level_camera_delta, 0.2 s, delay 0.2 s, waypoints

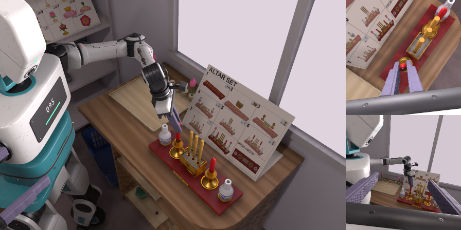R -339 609 422, 53 7 84, 84 4 -53, 128. L 24 894 803, 33 94 -3, -9 0 -100, 17. Camera 1089, 0 72 70, 100 0 0

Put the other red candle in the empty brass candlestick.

R500500500 L500517501500500500498
